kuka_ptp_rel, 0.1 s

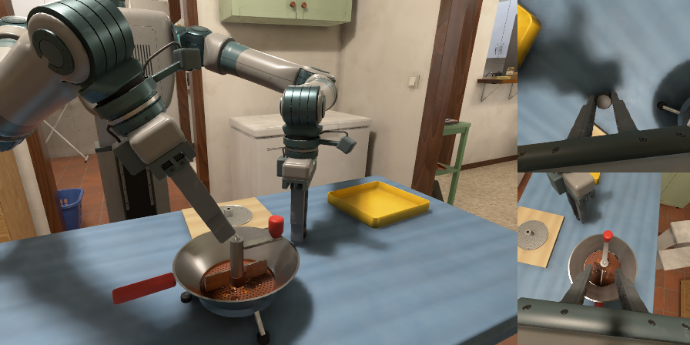R joints 68 5 -40 55 -115 94 -52, 778 12 146, 2 47 -88, 100 -5 0, 48. L joints 70 34 -76 83 -107 90 91, 681 227 21, 0 0 -100, 70 -72 0, 32. Torso joints 751. Base. Camera 1139 -117 346, -83 45 -32, 48 88 -1

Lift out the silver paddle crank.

L: GRIP(0.0)
